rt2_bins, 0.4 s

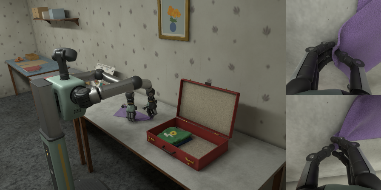R 678 -212 46, 14 9 -99, -3 100 9, 1, tips 0 -5 143, 23 2 145, 0 13 149, -23 2 145. L 538 -101 18, 0 -3 -100, 94 35 -1, 4, tips 0 13 143, 23 -4 145, 0 -9 147, -23 -4 144. Base. Camera -530 -1569 949, 59 72 -36, 76 -65 -6

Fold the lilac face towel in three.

0 125 132 138 124 126 148 255 128 128 128 128 128 128 128 128 128 128 128 128 128 135 142 127 125 122 255 128 128 128 128 128 128 128 128 128 128 128 128 128 128 128
